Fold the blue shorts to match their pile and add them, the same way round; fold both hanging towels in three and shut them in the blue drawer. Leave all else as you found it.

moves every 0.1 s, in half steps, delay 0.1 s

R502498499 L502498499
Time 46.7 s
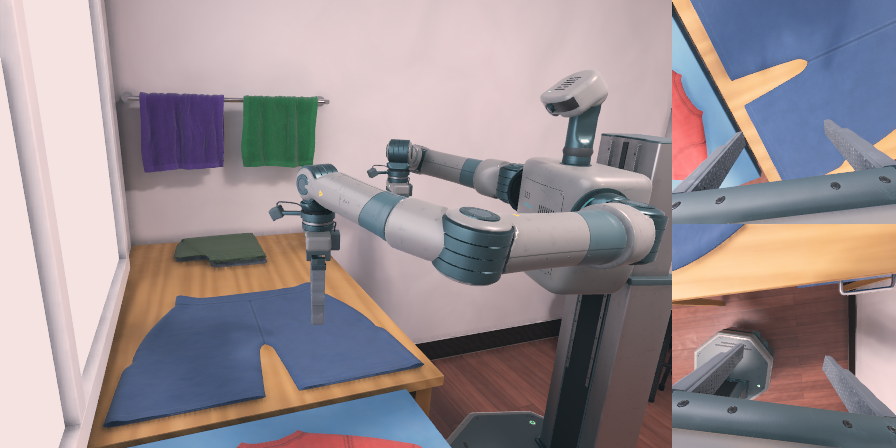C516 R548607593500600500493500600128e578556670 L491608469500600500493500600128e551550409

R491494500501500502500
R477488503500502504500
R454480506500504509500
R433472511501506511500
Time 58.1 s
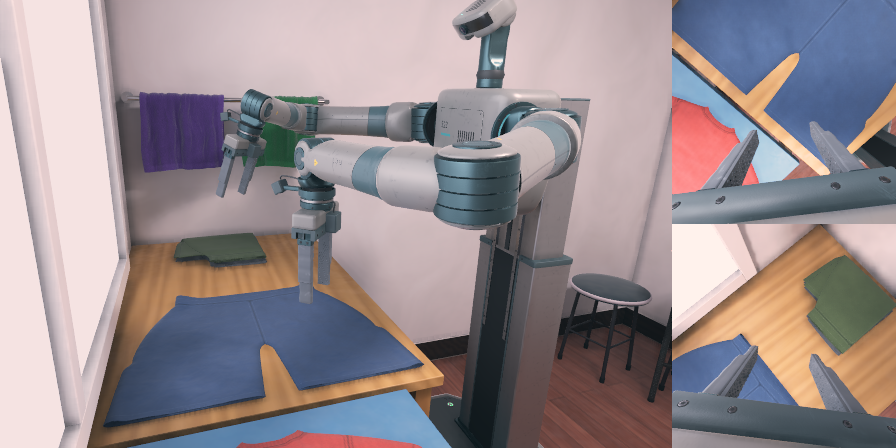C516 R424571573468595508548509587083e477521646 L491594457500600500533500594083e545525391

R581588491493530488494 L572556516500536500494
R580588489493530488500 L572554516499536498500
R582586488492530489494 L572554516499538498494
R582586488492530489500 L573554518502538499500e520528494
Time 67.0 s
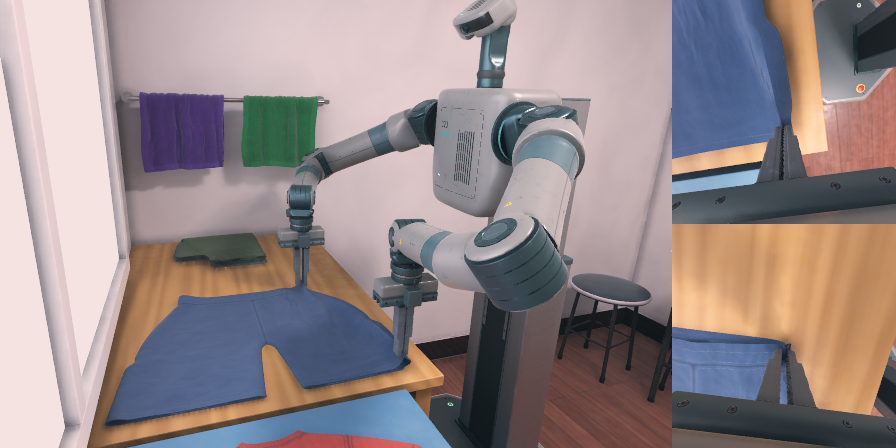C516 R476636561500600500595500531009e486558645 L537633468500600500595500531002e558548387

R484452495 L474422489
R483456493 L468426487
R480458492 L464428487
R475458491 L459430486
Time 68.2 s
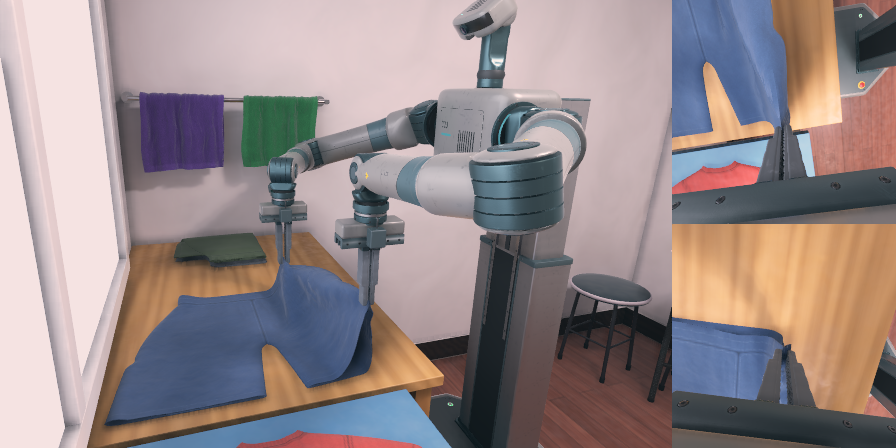C516 R463617557500600500595500531009e479549640 L515600460501600500595499531002e554523385

R461476487 L433462477
R461478487 L433466477
R464480487 L439470478
R471484488 L449474481
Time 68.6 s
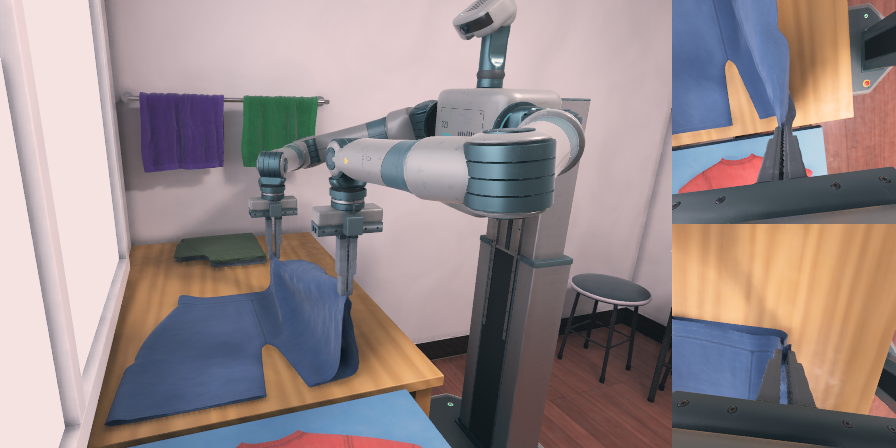C516 R456613554500600500595500531009e477547637 L504593456501600500595500531002e551519386

R477486492 L461478487e487486505
R486490496 L477486492e490488507
hold
R500498500501500502500
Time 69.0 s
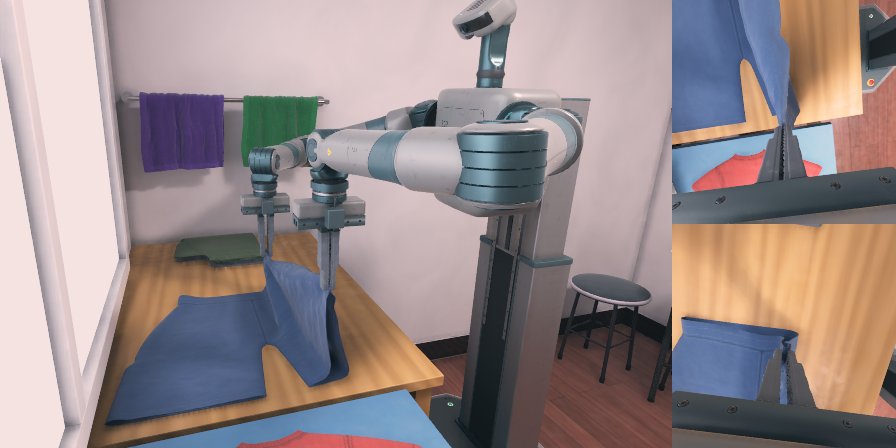C516 R452611553500600500595500531009e475545635 L496590453500600500595500531002e549516387

hold
hold
hold
hold
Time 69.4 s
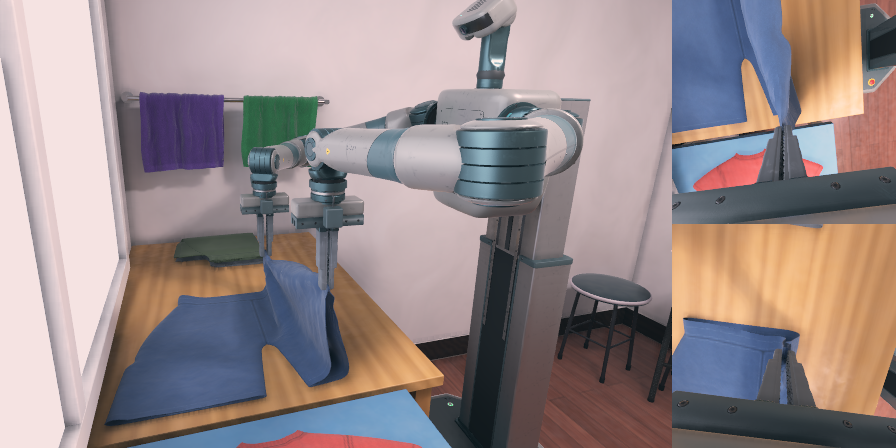C516 R451611553500600500595500531009e475546634 L496590453500600500595500531002e549516387

hold
hold
hold
hold
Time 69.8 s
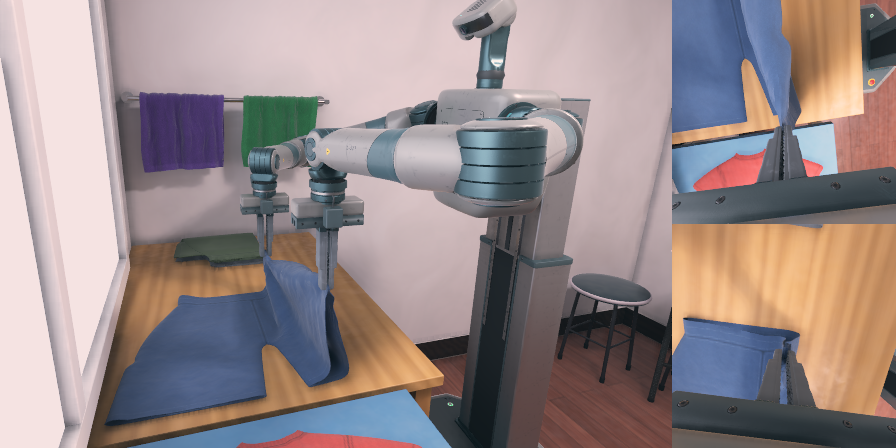C516 R451611553500600500595500531009e475546634 L496590453500600500595500531002e549516387

hold
hold
hold
R495496498 L489496497501500502500
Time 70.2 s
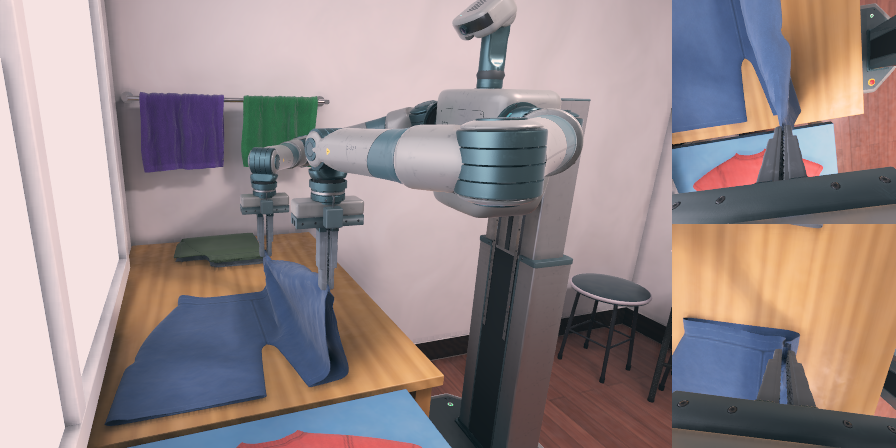C516 R451611553500600500595500531009e475546634 L496590453500600500595500531002e549516387

R486496496 L476494493
R476494493 L458490484500500504500
R467492488 L444488480498500505500
R460490485 L432486475498500508500
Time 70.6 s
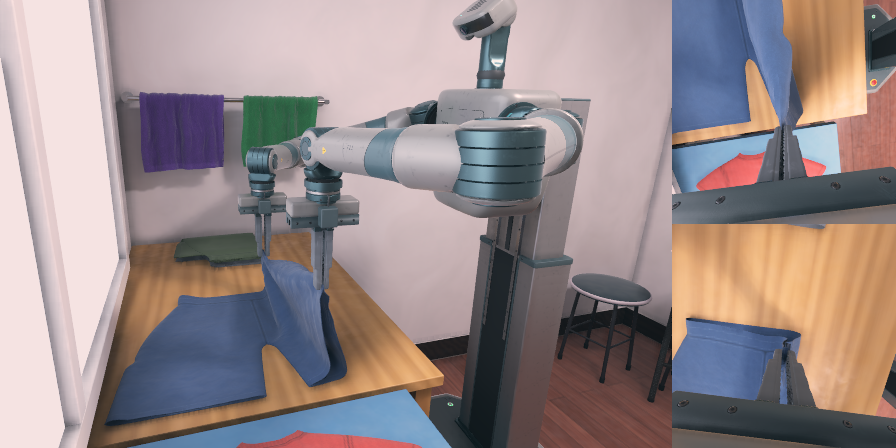C516 R449611552500600500595500531009e475545633 L493589452499600500595501531002e549516388

R458488484 L425484474498500508500
R456488485 L422484473498500508500
R455490483498500501500 L420486472496500509500e472490519
R453496484 L420492472496500509500
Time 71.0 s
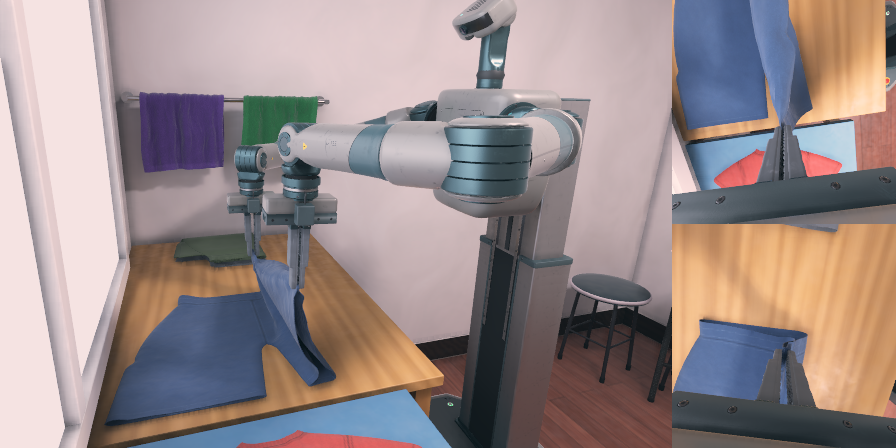C516 R442609550500600500595500531009e473544629 L480587448496600499595504531002e545515390

R453500484499500503500 L419500471497500511500
R453502484 L419508471497500511500
R452504482 L420510472497500511500
R452504482499500503500 L420510472497500511500
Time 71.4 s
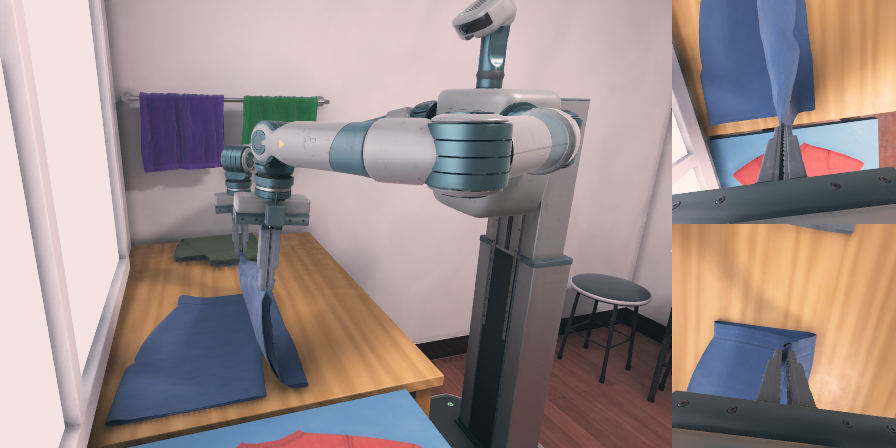C516 R434609547500600500595500531009e471544624 L466587443491600498595509530002e541515394

R452506482 L420510472497500511500
R453510484498500505500 L422518473497500511500
R456514485 L424526472495500512500e468514528
R457518487498500505500 L427532473495500512500
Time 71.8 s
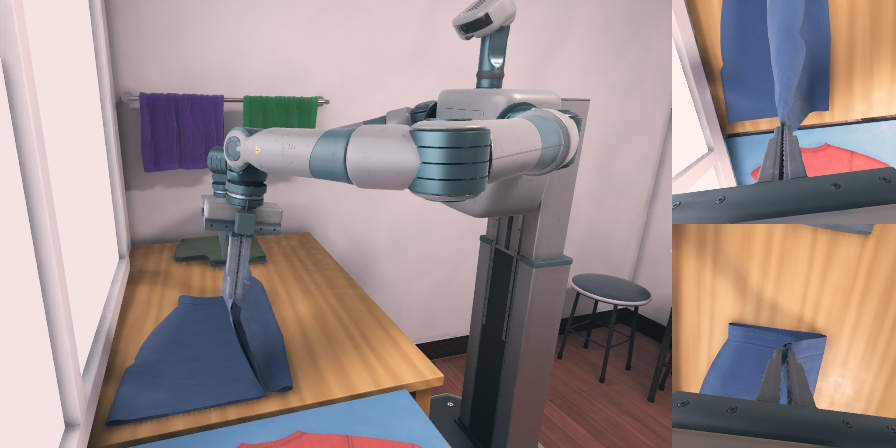C516 R427610544499600500595501530009e469544618 L454589439487599496594514530002e536517398

R459518486498500505500 L427532473495500512500
R458520484498500505500 L427534473497500511500
R459520486498500505500 L427536473497498511500
R460524485498500505500 L432542475497500511500
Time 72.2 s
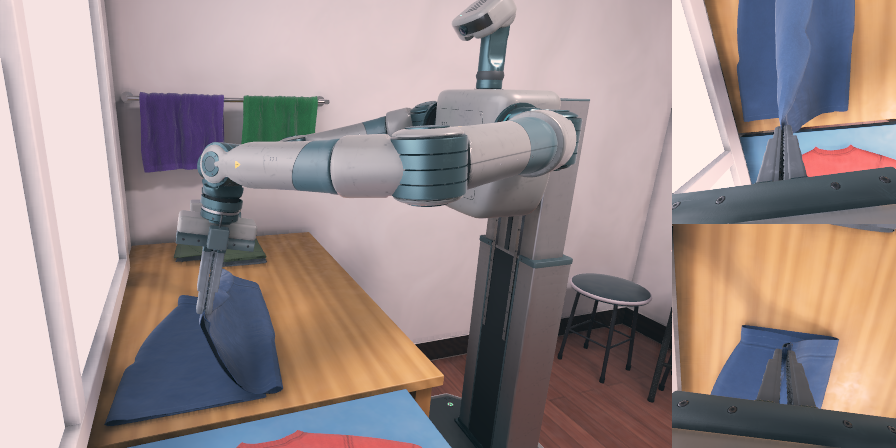C516 R419613542497600499595503530009e468545613 L441594435481598494593520530002e530520403

R464526487498500505500 L436548477495500512500
R465530489498500505500 L441554479495500512500
R467532488498500505500 L443556478495500512500
R467532488 L443556478495500512500
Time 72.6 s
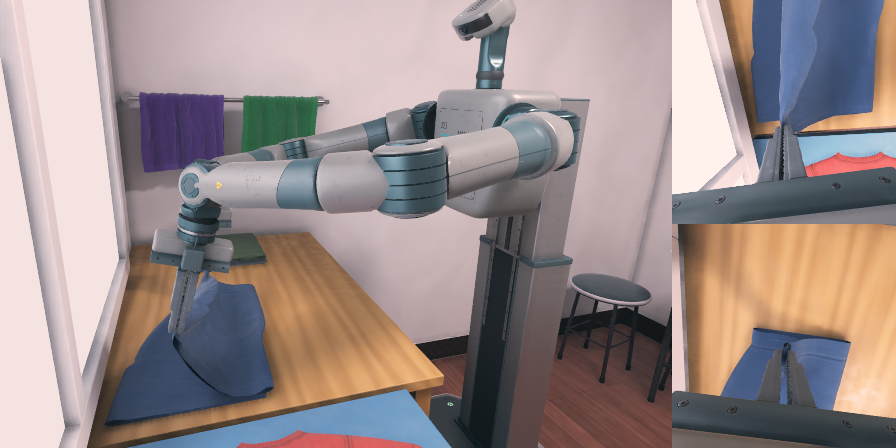C516 R412618539495600498595506530009e468546608 L430602431476597493592525530002e526526408

R468532487498500505500 L444558480495500512500
R471534488 L451564481495500512500e472542546
R475538491498500505500 L459568483497500511500e474544545
R480542492 L463572486497500511500
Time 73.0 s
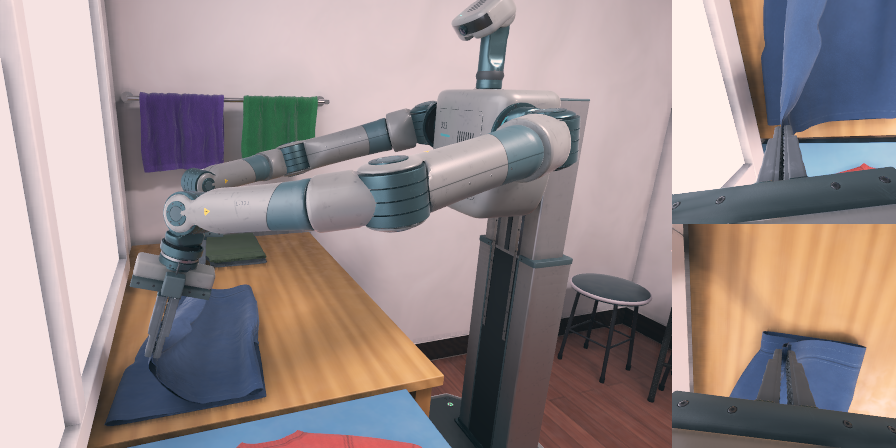C516 R406624537492600497595508530009e468548603 L420612428471595491591531529002e521533415

R481544494500500504500 L467572486497498511500
R486542494500500504500 L472572490
R488538495500500504500 L479568491498500508500
R492532498498500505500 L487558493
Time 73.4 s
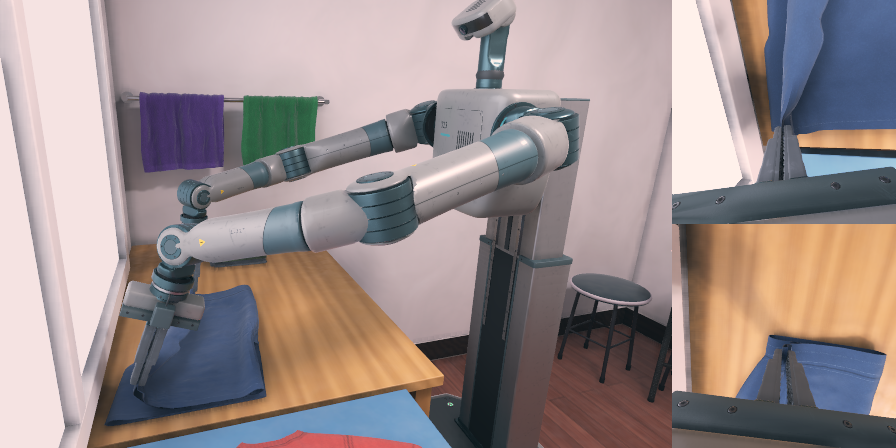C516 R402632536490599497595510530009e468551598 L412626425465593489589536529002e518541422

R496524497 L493544495498500505500
R500514500 L498524496
L500510500
hold
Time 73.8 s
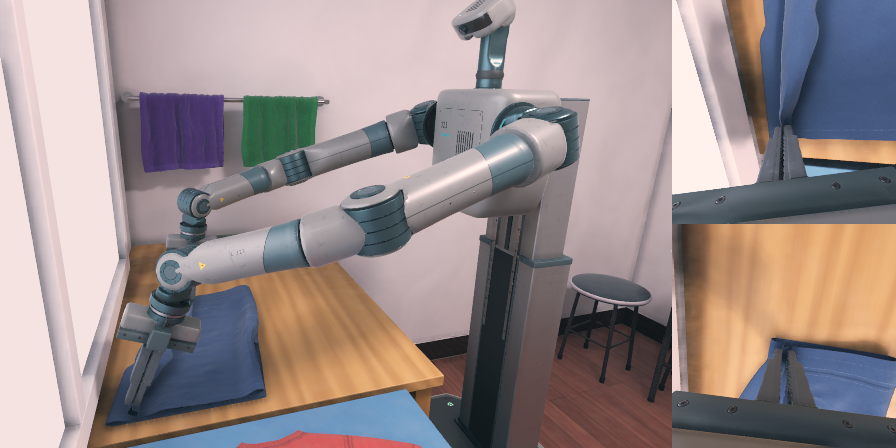C516 R400637535488599496595512530009e469554596 L410635424463592489588539528002e517547426

hold
hold
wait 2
L505496502
hold
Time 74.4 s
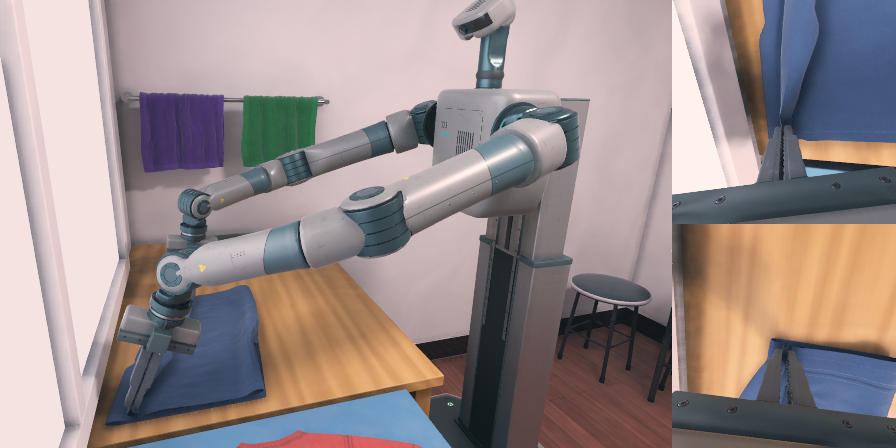C516 R400637535488599496595512530009e469554596 L410635424463592489588539528002e517547427

hold
hold
R496498497500500500512 L500498500498500501512
R490498494500500500530 L496498497496500502523
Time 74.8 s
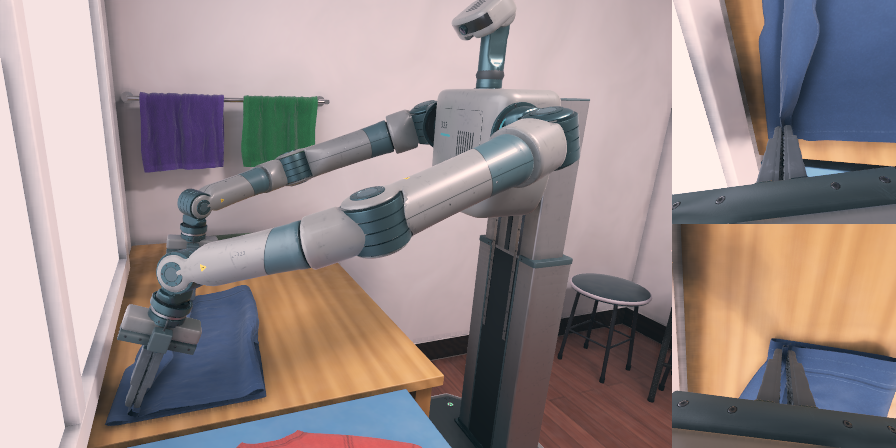C516 R400637535488599496595512530009e469554596 L410635424463592489588539528005e517547427

R485496490 L493500499497500504500
R484496491 L492500498497500504500
R484496491 L491500496498498505500
R484498491 L491498496498498505500
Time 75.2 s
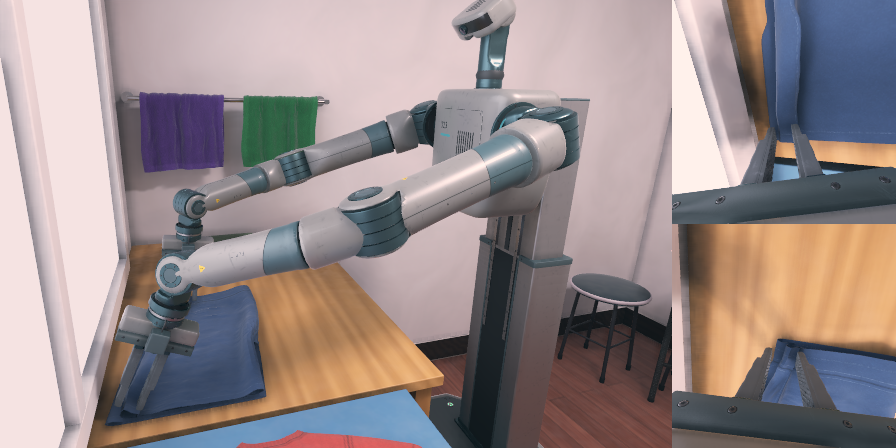C516 R398637534489599496595512530039e469553592 L409636424462591488587540528025e516547428

R484498491 L489498497498500505500
R484498491 L489496497498500505500
R482498491 L488498495497500506500
R482498491 L489498497497500506500
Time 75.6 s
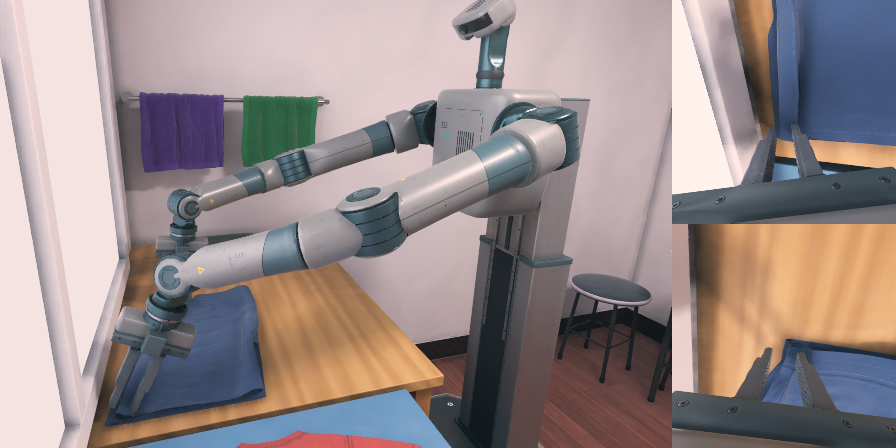C516 R394637532489599496595512530039e469552587 L406636422459590486586543528025e516548430

R484498491 L487498498497500506500
R485498492 L488498495498500505500
R485498492 L489496497498500505500
R484496491 L491496496498500505500
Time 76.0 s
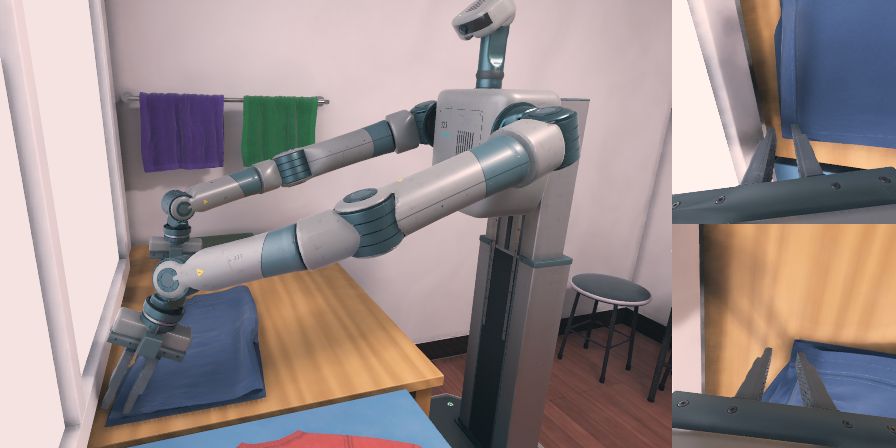C516 R391638531489599496595512530039e469551580 L403636422456589485584547527025e515549432

R481494490 L489496497498500508500
R487496493e528470370 L489496497
Re528476395
hold
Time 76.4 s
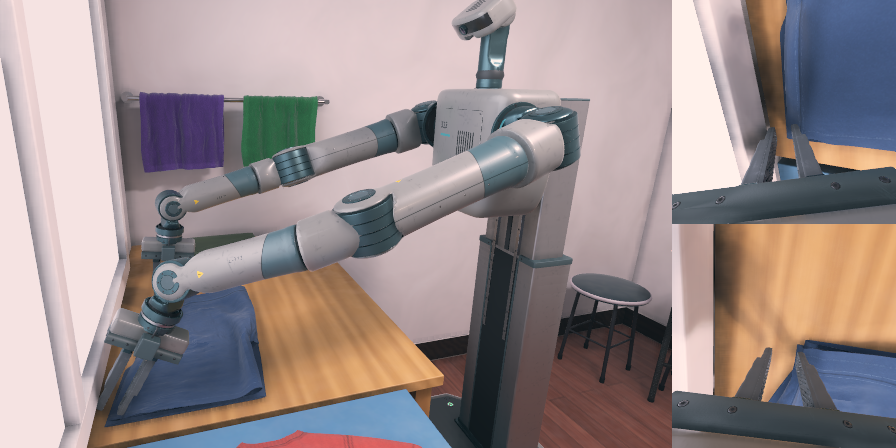C516 R387637529489599495595512530039e471548564 L401636421453587484583549527024e514550434

hold
hold
hold
hold
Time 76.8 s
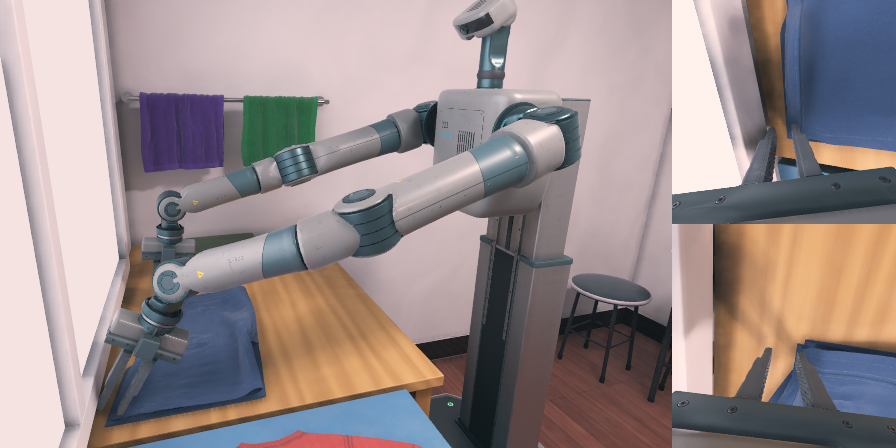C516 R387638529488599496595512530039e473546557 L401636421453587484583549527024e514550435

hold
hold
R509498504
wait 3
R505488502e487512548 L500490500
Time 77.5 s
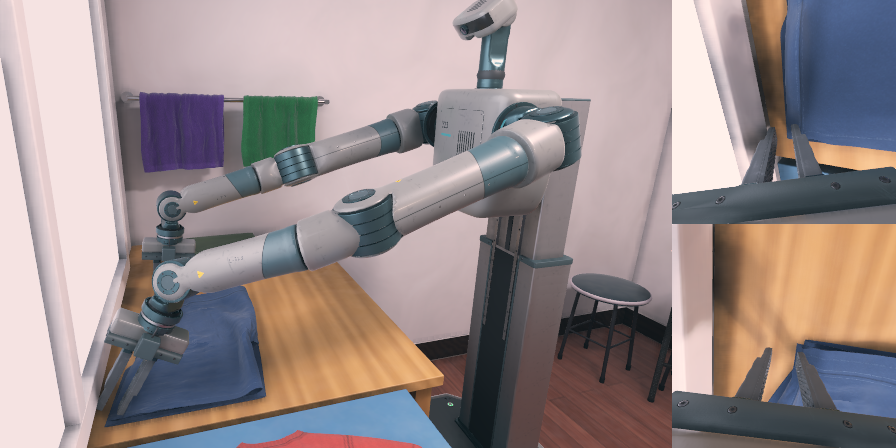C516 R387638529489599496595512530039e473546556 L401636421453587484583549527024e514550435

R510482506e475520599 L503482501
R519476510 L505476502
R525476514 L509468504
R530470514 L513460507501502502500
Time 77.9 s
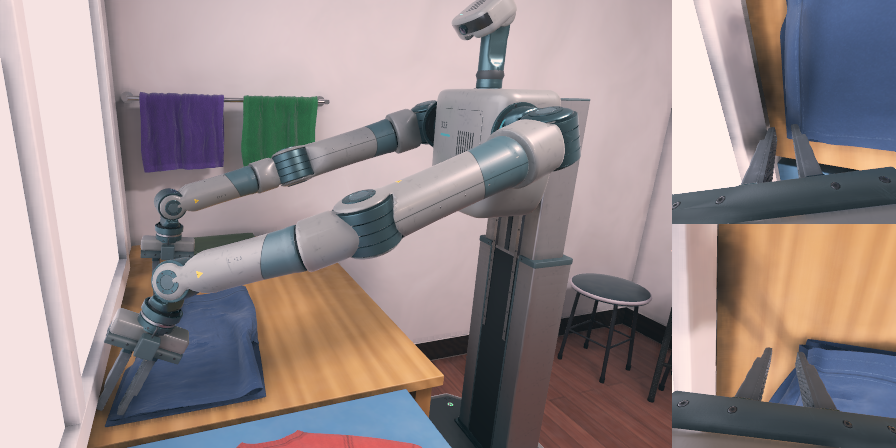C516 R387636529488599497595512530039e470548569 L401636421454587484583549527024e514549433

R533458516500498500500 L523446513503500501500e510468463
R541448521500494500503 L532440522504496498504
R547448529501482497503 L543448534509486495500
R551450536503472496500 L545454546513476495500
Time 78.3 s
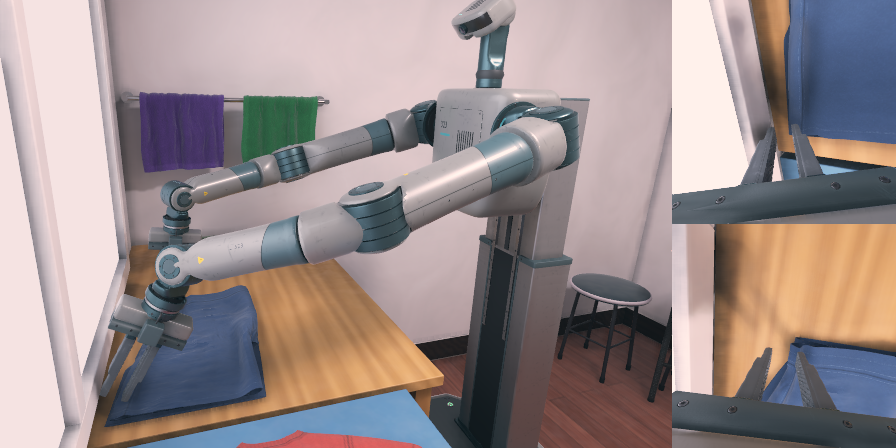C516 R392630531488599497594513531042e468548585 L404629423454588485583548528029e517544425

R554456542503464494500 L548458556515468494503
R556458545503462494500 L550460564517464493505
R558462546503460494500 L551462566517464493500
R558462546503460494505 L553464567519462492503
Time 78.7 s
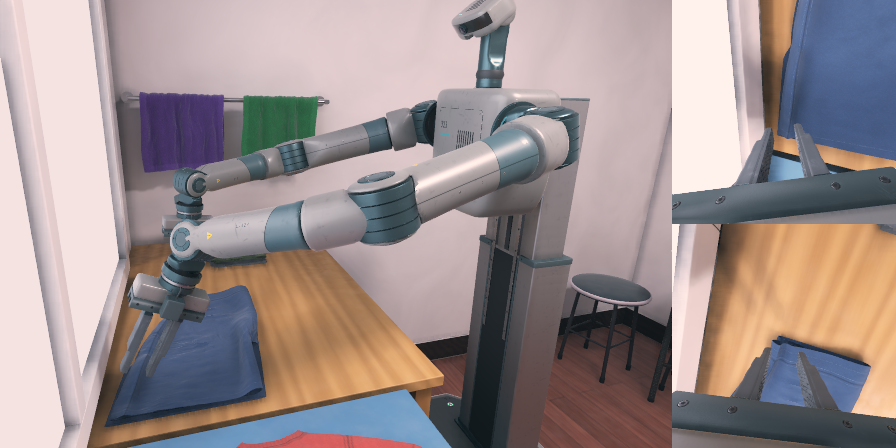C516 R400623538490599497587510548042e467546601 L411622431459590485578543544034e519539419

R557464544503460494500 L551464566517462493500e497480499
R556464545505460493500 L551464566517464493503e497478499
R556464545505460493500 L551464566517464493500
R557464547506460494503 L552466568519464492503
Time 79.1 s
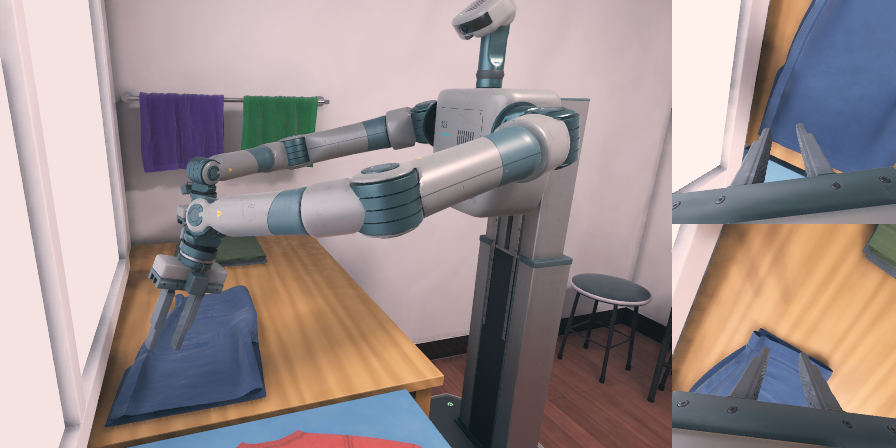C516 R408617544493600497576507564047e468544613 L419617441464592486569536562040e520535417

R557462547503460494500 L550464569520464494500
R557464547503460494500 L550466569520464494500
R557466544503460494500 L547472568517462493500
R559470543504460495504 L543476568515462494503
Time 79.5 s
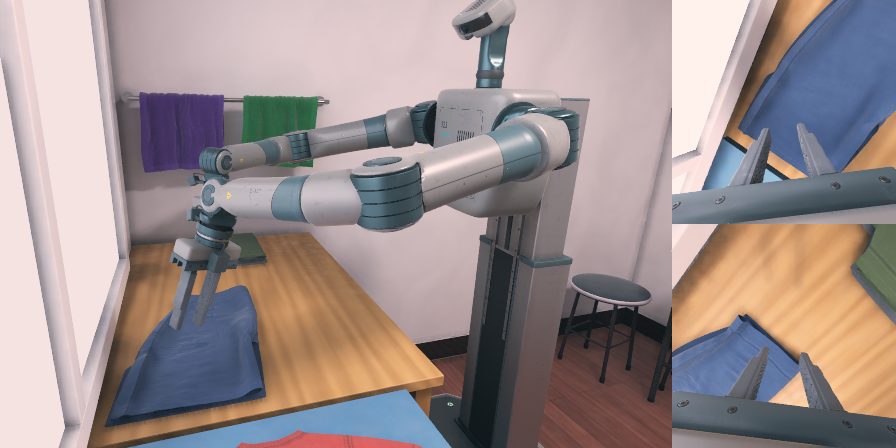C516 R418611553497600498557503582050e470540624 L428611454471595489553526580043e520533417

R558474542503462496500 L537484566513462495500
R560478541502460499500 L535488565512462498500
R559482539502460499500 L534494564511460499500e484502525
R561484538500460500504 L532496565511460499500e483504527
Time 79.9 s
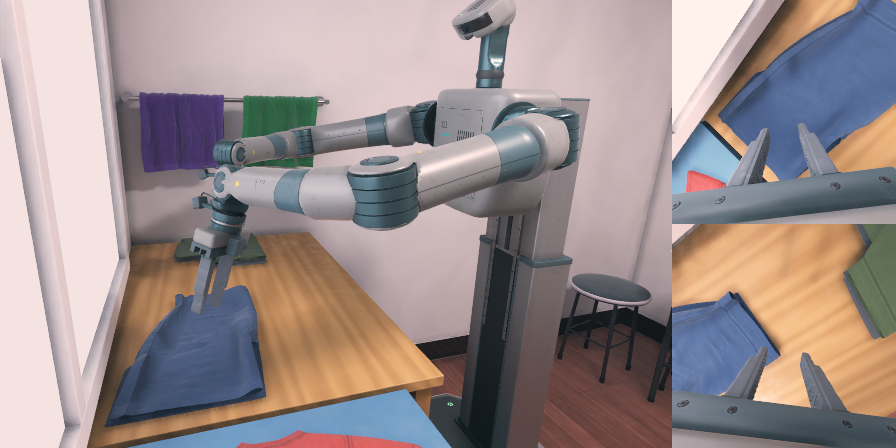C516 R428607560499600500537501593054e473538633 L434608465476597491535517592046e518533419

R561484538501460497500 L530498566510460497500e481508533
R561484538501460497500 L530498566510462497503
R561484538501460497500 L530498566510460497500
R563484537500458500504 L530498566511460499500
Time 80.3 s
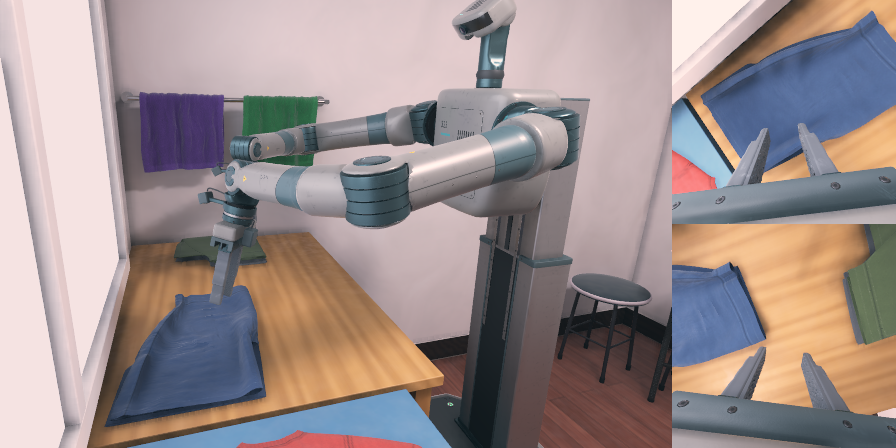C516 R436605566499600500517500599058e477536642 L439607474478597491515512598046e516534423

R563484537500460500500 L529498564511460499500
R560484536500460500500 L529498564511462499500
R556486534500462500500 L526500558509464500500
R550488530501464497500 L525498555509466500503
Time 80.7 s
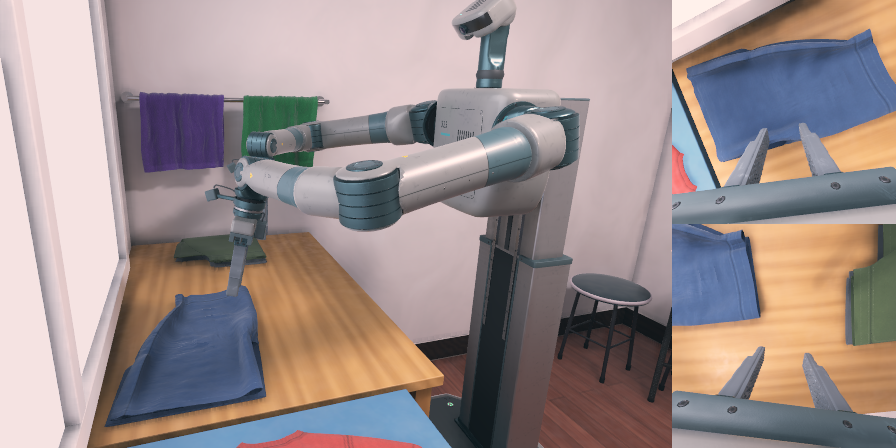C516 R448602573499600499490500600062e482534651 L444607487481598492489506599049e513537428

R544488527501470497500 L521498548506472499500
R536490522502478499503 L520498537506478499500
R525492514500486500500 L513500525504486498500
hold
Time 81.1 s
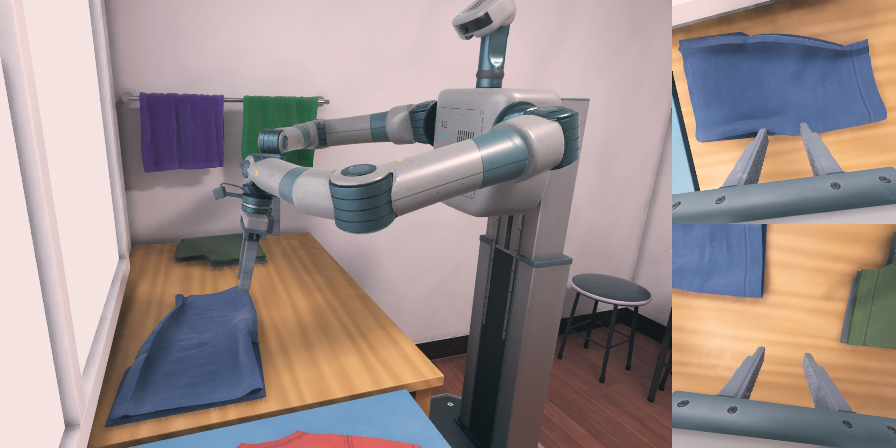C516 R455600578500600500472500596065e486533657 L447607495483598493472502596052e512539433

hold
hold
hold
hold
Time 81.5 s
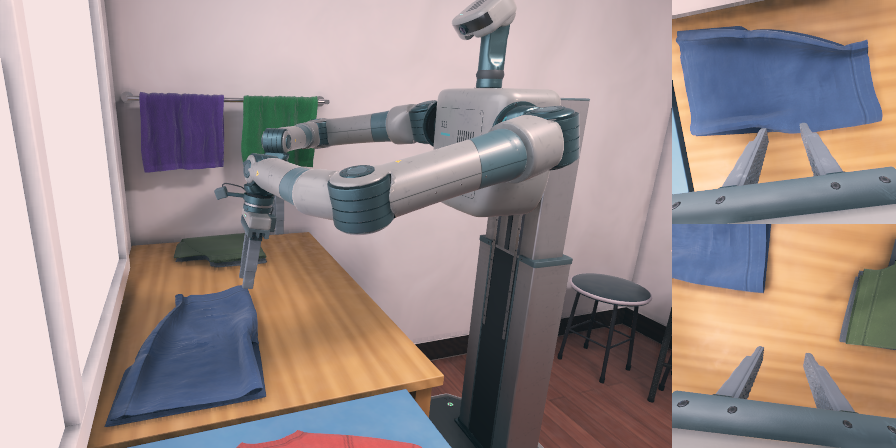C516 R456600579500600499469500595065e487533658 L448608497484598493469502595052e511540434

hold
hold
R503498496 L503498496
R502498495
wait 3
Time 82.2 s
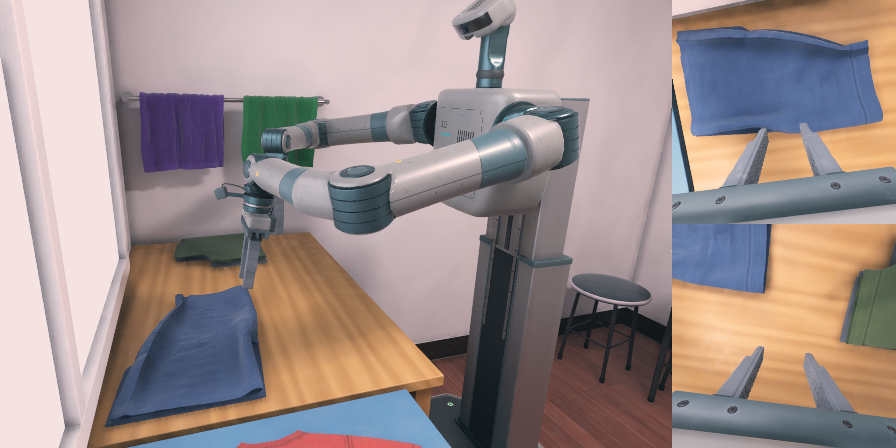C516 R456600578500600499469501595065e486533658 L448608496484598493469502595052e511540434

R494496492 L513492486
R486496482501500502497 L525486475
R476496472499500503500 L541476458501500502500e523486449
R469498462500500504500 L553470447
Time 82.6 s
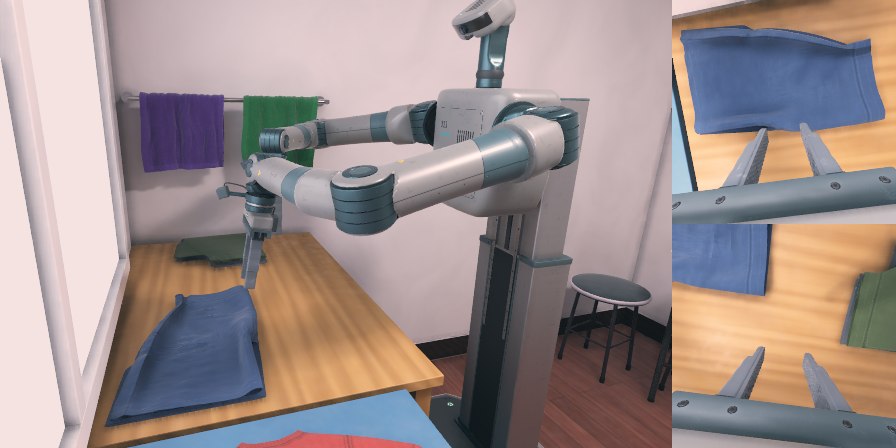C516 R455600577500600499469501595062e486533657 L449607495484598493469502595052e512540432

R461498457498500505500 L563464435
R457498453 L569460429
R452498453498500505500 L572458426
R451498451498502505497 L575458424
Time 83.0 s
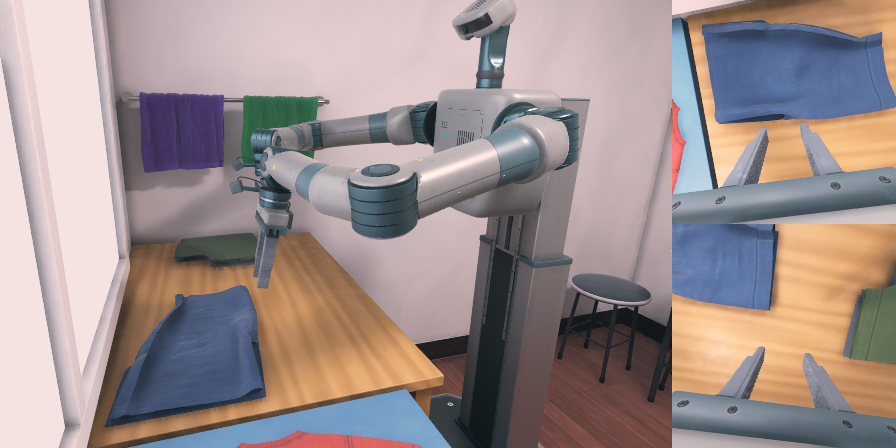C516 R448600570498600499469500595062e481534651 L460601484483598494469501595052e519537419

R451496451499500507500 L575458424
R453496450498500505500 L576458426e563476426
R453496450498500505500 L576458426e567472426
R453498450498500505500 L575458424e571472429
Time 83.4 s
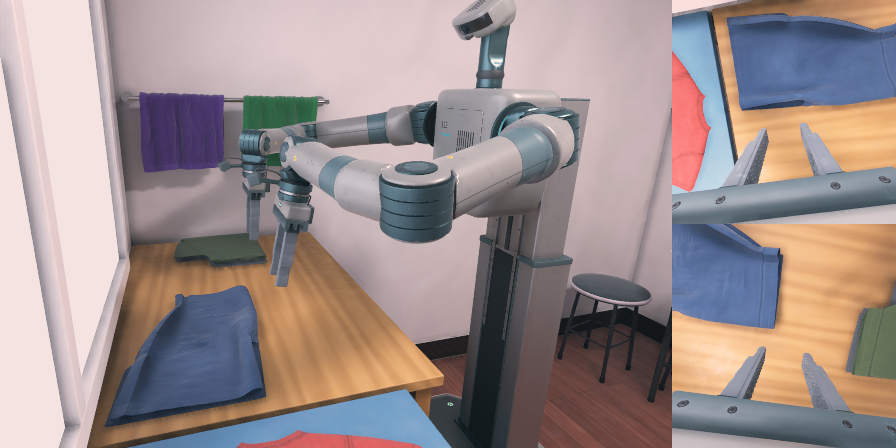C516 R439600562495600498469500595059e477535642 L472594471483598494469501595052e529534406

R453498450499500507500 L573458425502500499500e574474434
R453498450499500507497 L573458425e579478436
R453498450 L574460427e583478438
R453498450498500505500 L574460427e585476442
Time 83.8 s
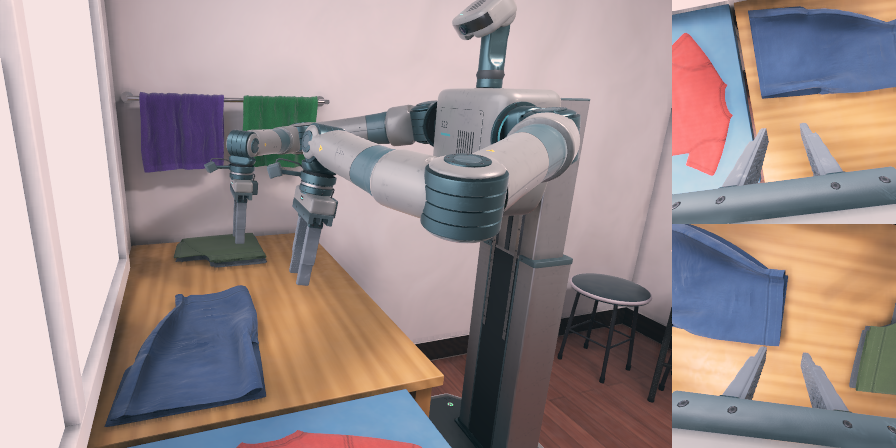C516 R431600553492600498469500595056e473535634 L484587458482598494470500595052e541529394

R454498452497500506500 L574460427e588474444
R452496453497500506500 L573458428
R454496456498500505500 L572458430
R457496457498500505500 L567462435
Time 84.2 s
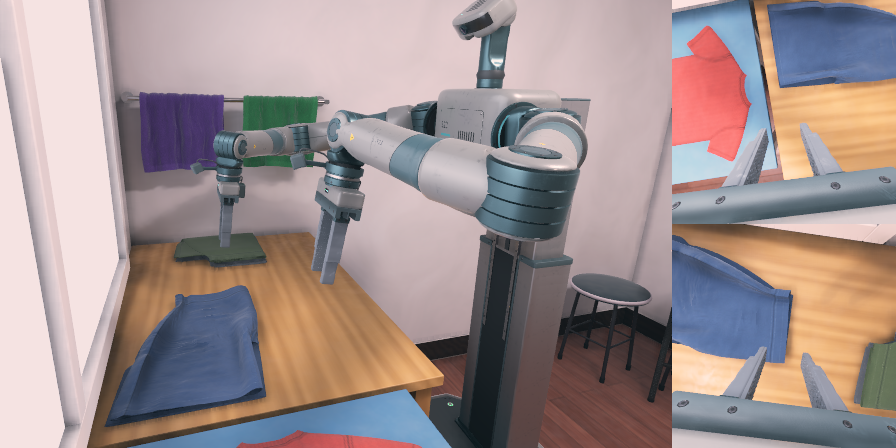C516 R423600545490599496469500595056e469535625 L495580446482598495469500595052e557525384

R465498464498500505500 L555470446
R474498473 L544476459
R485498485 L525484475
hold
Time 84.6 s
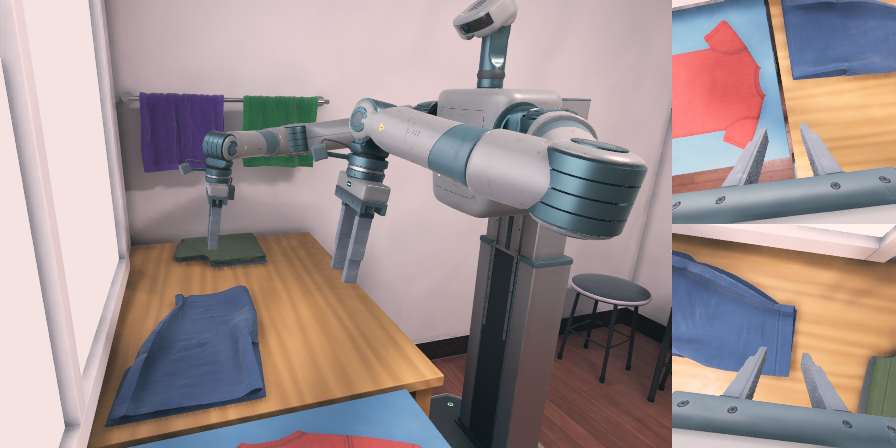C516 R417600539488599496469500595056e467535617 L504576437483598495470500595052e570522377

hold
hold
hold
hold
L503498501
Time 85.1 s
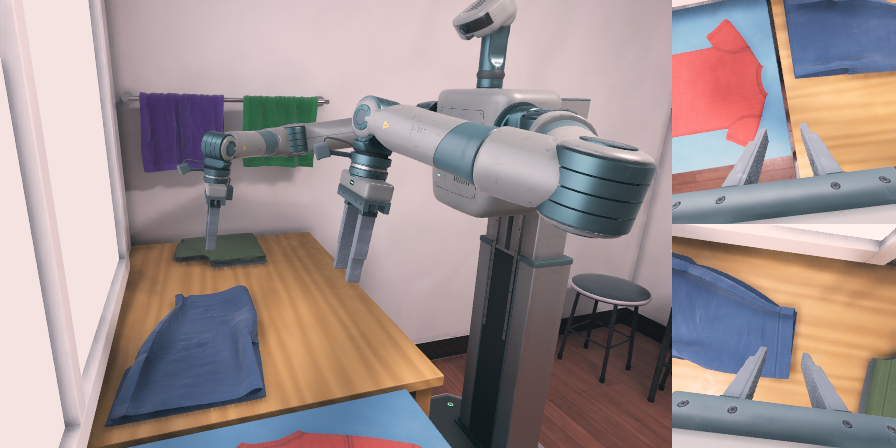C516 R416600539487599496469500595056e467535616 L505575436483598495469500595052e572521377

hold
R502500504 L502498504
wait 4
R503500501 L503502501
R503510501e499512494 L503512501e498512501
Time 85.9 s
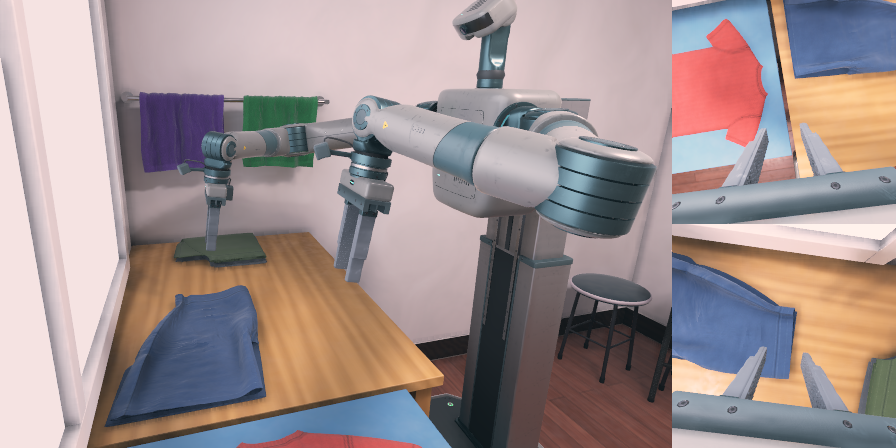C516 R416600539487599496469500595056e467535616 L505575436483598495469500595052e572521377

R501526502e499528494 L503528501e498528501
R501544502e499544494 L501544502e498544501
R501556502e499554494 L501556502e498554501
R503560501e499556494 L501558502e498556501
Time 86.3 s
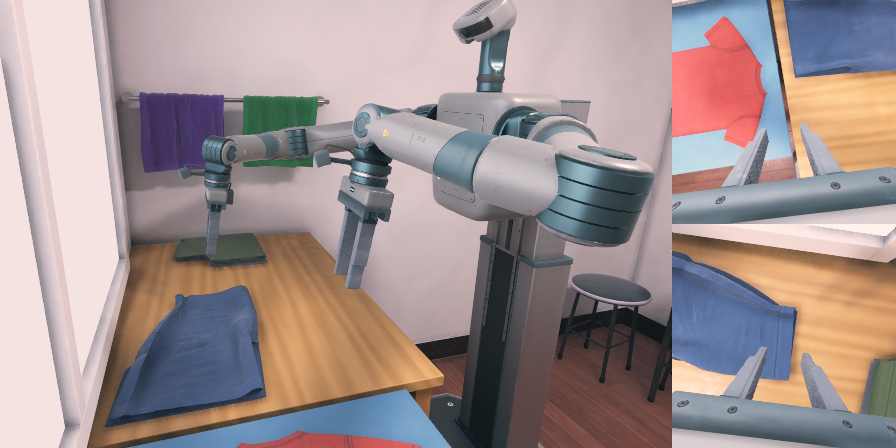C516 R416603539487599496469500595056e467539616 L505578436483598495469500595052e572525377

R503556501e500556496 L501554502e498556501
R503548501e500552496 L503548501e498552501
R501544502e499548494 L503544501e498548501
R501542502e499546494 L503542501e498546501
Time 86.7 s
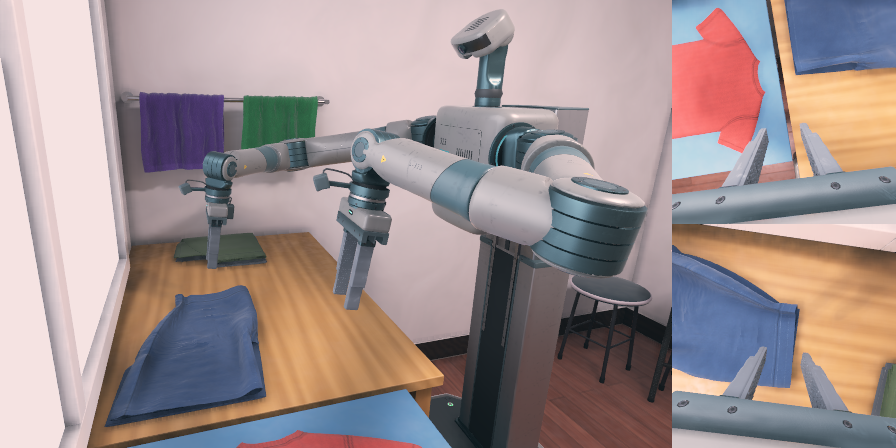C516 R416614539487599496469500595056e467548616 L505589436483598495469500595052e572534377

R501540502e499544494 L501540502e496546500
R503540501e499544494 L501540502e496546500
R501540502e499544494 L501542502e496546500
R501540502e498544496 L501540502e498542501
